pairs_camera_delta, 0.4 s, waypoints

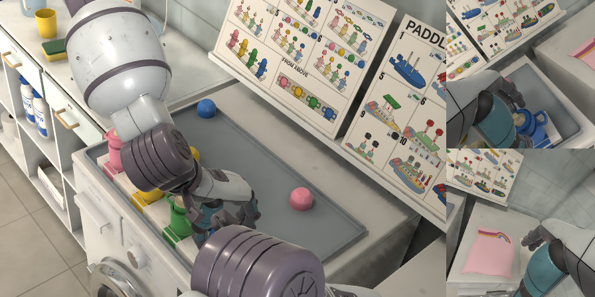R 121 246 654, -6 75 66, 96 -13 23, 119, tips 21 -14 152, 30 130 154, 6 130 154. L 0 154 1028, -5 77 64, -81 35 -48, 57, tips 21 -19 153, 34 -96 155, 9 -97 154. Camera 912, 6 -75 -66

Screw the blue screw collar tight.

R: position x=+0 y=+0 z=+0 rotation rx=+0.1 ry=+0.0 rz=+0.0 index index_x=+0 index_y=+0 index_z=+0 middle middle_x=+0 middle_y=+0 middle_z=+0 | L: position x=+1 y=+0 z=-1 rotation rx=+3.5 ry=-40.3 rz=-34.6 grip=+1 thumb thumb_x=+0 thumb_y=+0 thumb_z=+0 index index_x=+0 index_y=+0 index_z=+0 middle middle_x=+0 middle_y=+0 middle_z=+0
